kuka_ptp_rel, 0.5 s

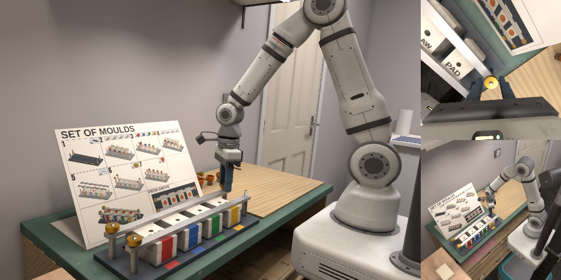R joints -15 18 129 0 33 -42, 437 103 971, -1 0 -100, 84 -54 0, 37. Torso joints 545. Base. Camera -123 848 1286, 64 -75 -18, -75 -66 6

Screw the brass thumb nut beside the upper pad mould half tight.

PTP_REL {A1 -0.05, A2 0.04, A3 0.03, A4 -0.06, A5 -0.08, A6 -13.04}
